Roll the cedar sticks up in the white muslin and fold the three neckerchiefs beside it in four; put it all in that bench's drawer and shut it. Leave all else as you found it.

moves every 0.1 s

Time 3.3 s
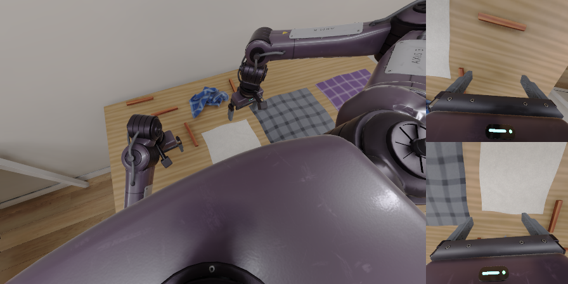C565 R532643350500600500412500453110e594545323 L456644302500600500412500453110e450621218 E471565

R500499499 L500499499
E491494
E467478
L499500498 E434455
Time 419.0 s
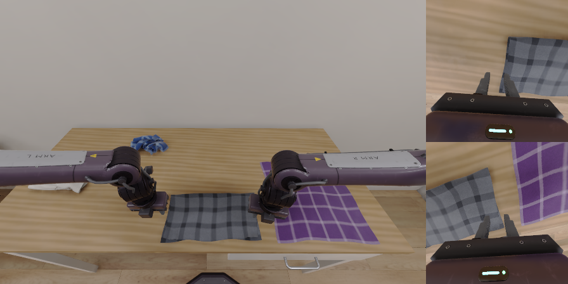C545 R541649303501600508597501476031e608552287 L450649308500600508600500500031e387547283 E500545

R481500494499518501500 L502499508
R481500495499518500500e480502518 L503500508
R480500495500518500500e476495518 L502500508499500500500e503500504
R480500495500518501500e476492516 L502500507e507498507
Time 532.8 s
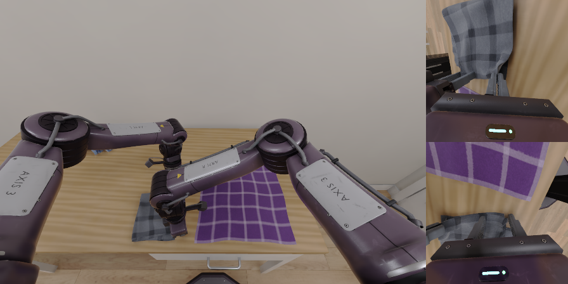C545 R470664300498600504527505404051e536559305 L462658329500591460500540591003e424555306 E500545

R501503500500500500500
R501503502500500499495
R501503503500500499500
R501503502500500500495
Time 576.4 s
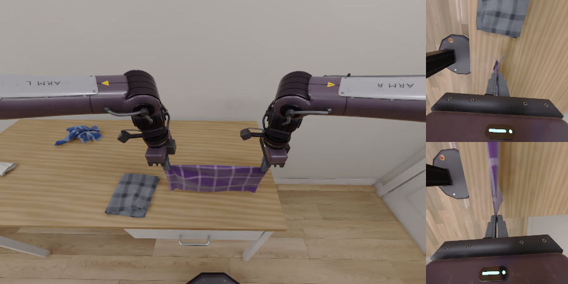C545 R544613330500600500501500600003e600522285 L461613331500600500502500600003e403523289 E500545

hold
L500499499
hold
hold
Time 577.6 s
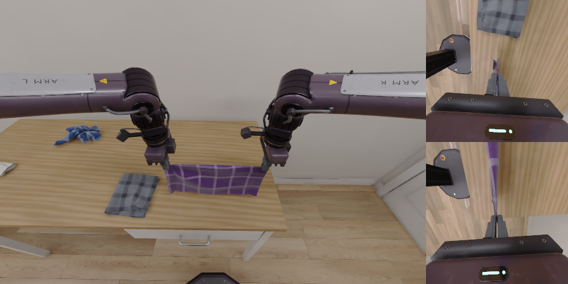C545 R544612329500600500501500600003e600521285 L461612331500600500502500600003e403522289 E500545

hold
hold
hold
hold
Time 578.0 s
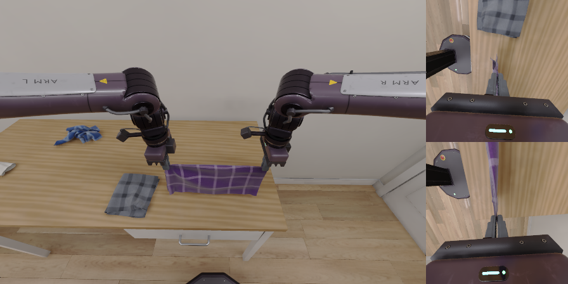C545 R544612329500600500501500600003e600521285 L461612331500600500502500600003e403522289 E500545

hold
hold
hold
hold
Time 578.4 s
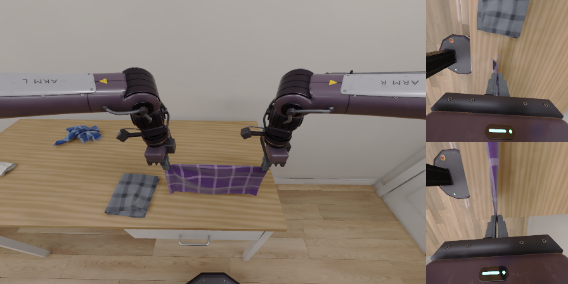C545 R544612329500600500501500600003e600521285 L461612331500600500502500600003e403522289 E500545

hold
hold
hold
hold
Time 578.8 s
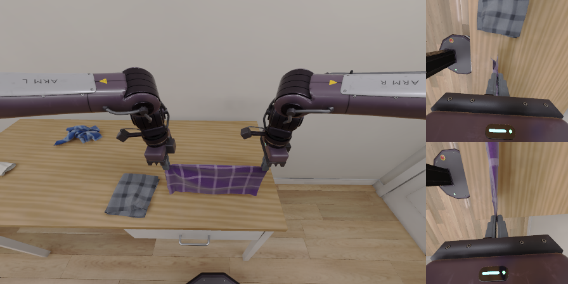C545 R544612330500600500501500600003e600521285 L461612331500600500502500600003e403522289 E500545

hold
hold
R496500496500503500500 L498500502500502500500
R491500493500506500500 L497500507501505500500
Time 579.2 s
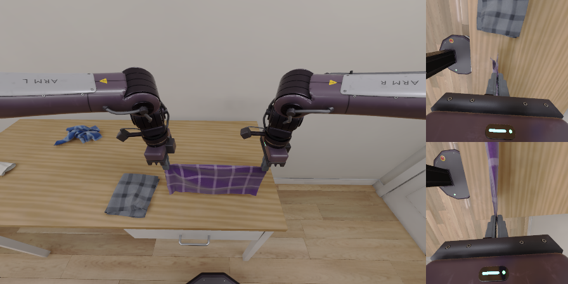C545 R544612329500600500502500600003e600522285 L461612331500600500502500600003e403522289 E500545

R484500489500509500500 L495500513502509501500
R478500484500513501500 L493500518503513501500
R475500481499515502500 L492500522503516501500
R473500480499516502500 L491500523503517501500
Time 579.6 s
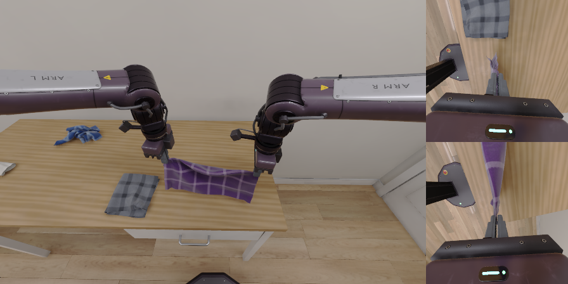C545 R535613323498600499521501598003e598522287 L458613340499600504522497598003e405522290 E500545

R473500480499517502500 L491500523503517501500
R473500480500517502500 L492500524504516501500e509497505
R472500480500517501500 L492500524504517502500
R473501480499517501500 L492500523504517502500
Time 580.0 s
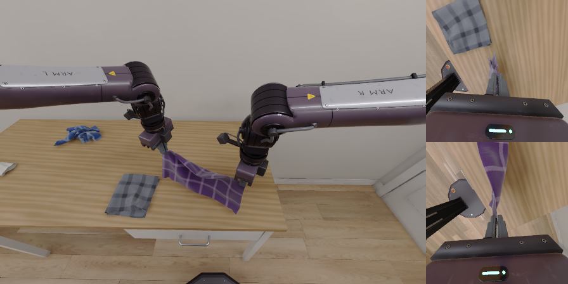C545 R523614315496600500546502589003e592524291 L454613351499600509547493588003e408521291 E500545

R473501480499517502500 L492500523503517501500
R472500481499517502500 L492500523503517501500
R471500482499517502500e480501510 L494500521504516502500e505509507
R471501485499517502500 L497500519504516502500
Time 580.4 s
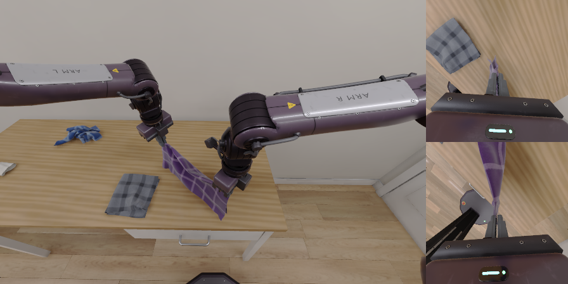C545 R510614307494600499567505574003e585525296 L451614361499599514568491573003e410523293 E500545

R469501488499516501500 L499501515503516502500
R467501491499516501500 L502501513503515503500e508505506
R466502492499516502500 L504501511503515503500e507508507
R465502493499515502500 L505501509503515503500e507506506
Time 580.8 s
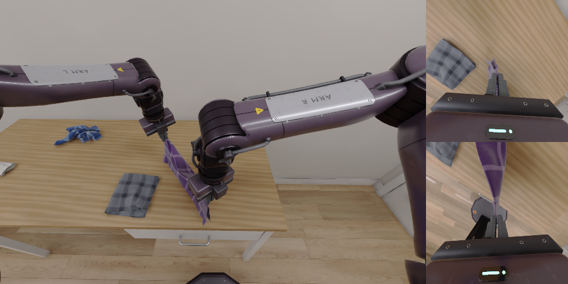C545 R497614303492600499582507557003e572526301 L452614368499598518582491556003e413524295 E500545

R465502493499515502500 L506501509503515503500
R465501493499515502500 L506501510504515504500
R466501493499515502500 L505501509504515504500e507505506
R466502493498516502500 L505502509503515503500e505508506
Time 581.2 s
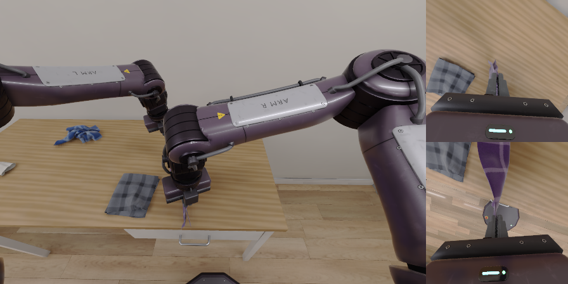C545 R479616300489599500594510534003e558529304 L454615373499597523594494532003e415525297 E500545

R466502494498516501500 L505502509503515503500e506507506
R466502494499515501500e468499497 L506501510503515503500
R466502493499515502500e469494494 L507501510503515503500
R470503493499514502500e473500495 L509503508503514503500e509507507
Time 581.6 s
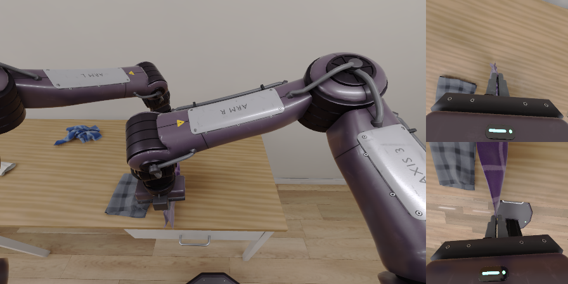C545 R466617298488599500598512513003e544529302 L456617377500596527599497512003e417527298 E500545

R487508495499510502500 L515508505502510503500e510514509
R505514497499506501500 L521514503501506502500
R518516499500503500500 L525516502501503501500
R524517499 L525516500
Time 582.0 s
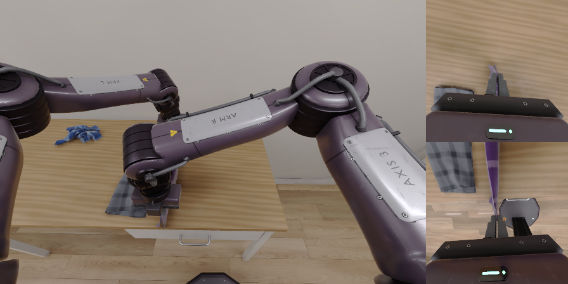C545 R462622297487599500599513499003e543533304 L463622380500596529600500499003e423532302 E500545

R524517498 L523516498
R522517498500500499500 L522517497
R521518498500500498500 L521517498
R522519499500500498500 L521518499
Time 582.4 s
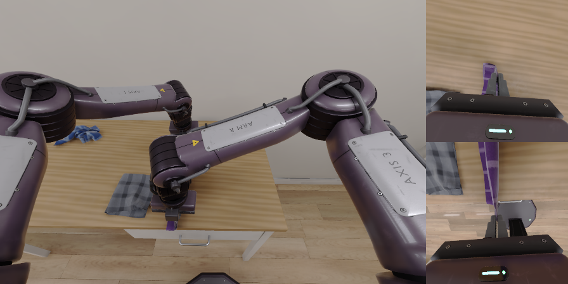C545 R473631297488599500599512499003e549536305 L474631380500596529600500498003e429537305 E500545

R523518499500500498500 L522518499
R523518499500500498500 L522518499
R522518498500500498500 L522518498
R521517498500500498500 L521518498
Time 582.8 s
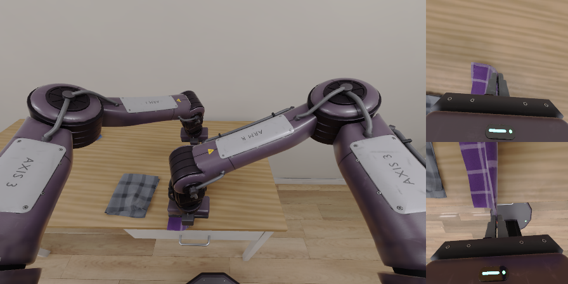C545 R481638297491600500600509499003e555540306 L482638380501596529600500498003e438543307 E500545

R521518499500500497500 L521518499
R522518499 L522518499
R522518499500500498500 L522518498
R522518499500500498500 L521517498
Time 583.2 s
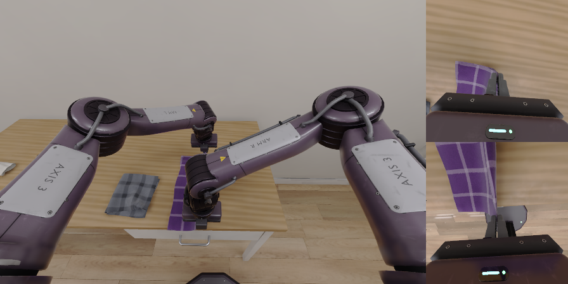C545 R492648297494600500600506499003e560544307 L493648379500596529600500498003e447550308 E500545

R521518499500500498500 L521517498
R521518499500500497500 L521518498
R521518498 L521518498
R521518499501501498500 L520517499
